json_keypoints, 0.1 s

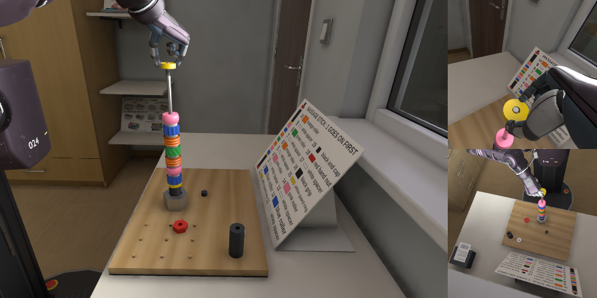R 436 -38 405, -14 40 -90, 94 34 0, 18, tips 13 18 104, 13 60 105, 5 37 57, -8 35 50, -18 34 45. Base. Camera 450 -653 472, 17 90 -41, 98 -17 2
{"arm": {"points": [453.6, -86.5, 513.1, 418.5, -44.7, 404.5, 454.4, -31.7, 404.6], "thumb": [12.8, 17.8, 104.2], "index": [12.6, 60.0, 105.4], "middle": [5.3, 37.2, 57.1], "ring": [-8.0, 35.1, 50.3], "little": [-18.3, 34.2, 45.4]}, "base": [0.0, 0.0, 0.000]}

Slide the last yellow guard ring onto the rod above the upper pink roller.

{"arm": {"points": [453.8, -86.8, 473.4, 425.9, -42.4, 364.9, 447.3, -34.6, 364.9], "thumb": [13.0, 22.9, 103.3], "index": [13.1, 55.0, 104.5], "middle": [5.3, 37.3, 57.2], "ring": [-8.1, 35.2, 50.0], "little": [-17.8, 34.2, 45.2]}}
